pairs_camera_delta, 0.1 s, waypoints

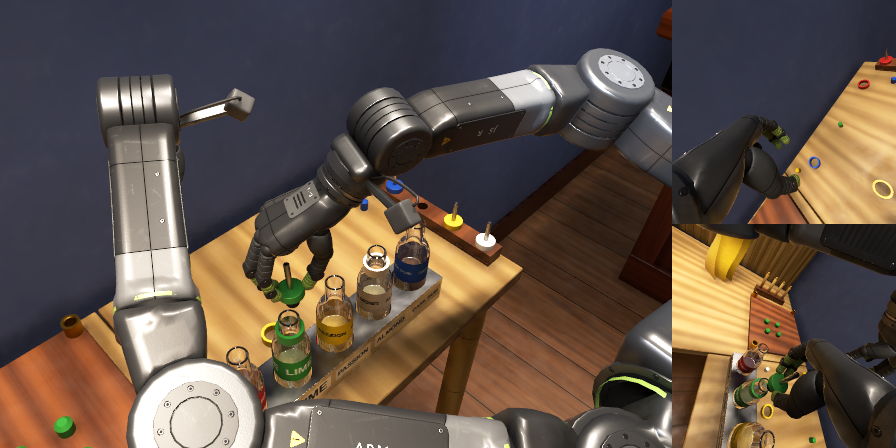R -54 72 722, -7 73 68, -96 15 -26, 25, tips 14 26 124, 24 66 125, 6 66 125, -10 43 56, -22 42 51. L -214 -36 787, 0 73 69, 37 64 -67, 49, tips 15 -15 124, 24 -79 125, 6 -79 125, -10 -40 66, -21 -39 60. Base. Camera 775, 0 -73 -69

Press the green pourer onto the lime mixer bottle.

R: position x=-4 y=+11 z=+1 rotation rx=+0.0 ry=-0.4 rz=-0.5 grip=-14 thumb thumb_x=+2 thumb_y=+23 thumb_z=-7 index index_x=-2 index_y=-13 index_z=-4 middle middle_x=-1 middle_y=-10 middle_z=-4 ring ring_x=+0 ring_y=-1 ring_z=+0 little little_x=+0 little_y=+0 little_z=+0 | L: position x=+0 y=-1 z=+1 rotation rx=+0.0 ry=+0.2 rz=+0.1 grip=-1 index index_x=+1 index_y=+0 index_z=+0 middle middle_x=+0 middle_y=+0 middle_z=+0 ring ring_x=+0 ring_y=+0 ring_z=+0 little little_x=+0 little_y=+0 little_z=+0 | base forward=+0 left=+0 turn_left=+0.0
